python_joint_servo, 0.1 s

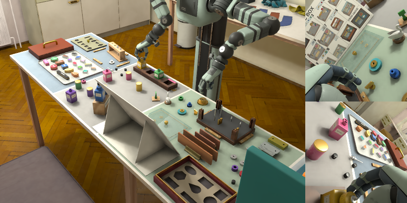R joints 114 -16 46 106 71 2 70, 433 -55 83, 0 0 -100, 71 -71 0, 17, tips 13 24 104, 20 54 105, 5 54 105, -9 36 47. L joints 138 97 36 109 49 14 -84, 432 452 109, -1 0 -100, -100 1 1, 51, tips 12 -8 104, 20 -70 105, 6 -71 106, -8 -34 56. Torso joints 744. Base. Camera 1495 1325 942, -53 -64 -56, -77 64 0
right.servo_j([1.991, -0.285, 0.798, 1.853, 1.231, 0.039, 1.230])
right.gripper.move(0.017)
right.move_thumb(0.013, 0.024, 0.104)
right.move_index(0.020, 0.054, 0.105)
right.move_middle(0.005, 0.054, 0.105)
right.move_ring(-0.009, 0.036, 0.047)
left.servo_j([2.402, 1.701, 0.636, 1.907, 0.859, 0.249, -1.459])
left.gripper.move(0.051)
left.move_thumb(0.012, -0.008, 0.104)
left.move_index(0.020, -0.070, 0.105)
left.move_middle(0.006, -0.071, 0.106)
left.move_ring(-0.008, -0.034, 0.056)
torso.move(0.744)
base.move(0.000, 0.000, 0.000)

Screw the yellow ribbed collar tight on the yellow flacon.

right.servo_j([1.988, -0.288, 0.803, 1.832, 1.245, 0.004, 1.252])
right.gripper.move(0.016)
right.move_thumb(0.012, 0.024, 0.104)
right.move_index(0.020, 0.055, 0.105)
right.move_middle(0.006, 0.055, 0.105)
left.servo_j([2.402, 1.703, 0.638, 1.908, 0.861, 0.250, -1.458])
left.move_thumb(0.012, -0.007, 0.104)
